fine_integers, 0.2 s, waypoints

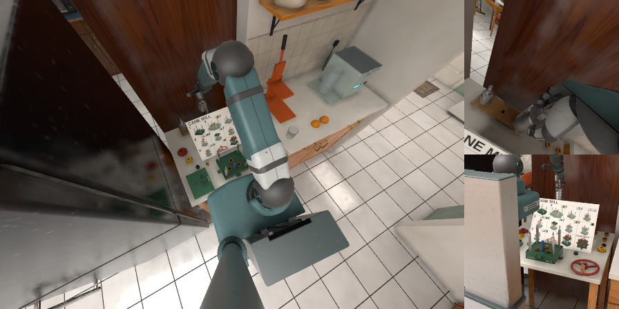R 706 82 327, -2 5 -100, 100 3 -2, 40, tips 15 19 124, 24 74 125, 6 74 125. Base. Camera -1 151 1006, 41 -15 -90, -35 -94 0
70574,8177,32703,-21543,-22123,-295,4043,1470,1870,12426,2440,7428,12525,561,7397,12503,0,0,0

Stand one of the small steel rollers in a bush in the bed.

69002,6861,36791,-21683,-21877,-246,2549,1713,4689,11693,2256,5942,12203,547,6034,12080,7,0,2
